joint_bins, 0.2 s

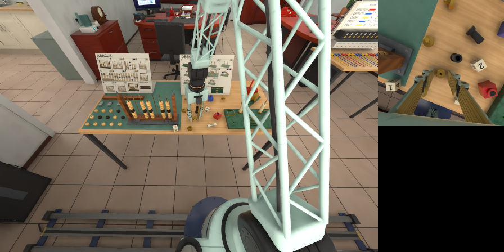R joints -15 37 120 0 23 -1, 661 175 787, 0 0 -100, 28 -96 0, 48. Torso joints 24. Base. Camera 55 211 1447, 62 1 -79, 1 -100 0

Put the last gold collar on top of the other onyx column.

128 128 128 128 128 128 30 128 128 128 128
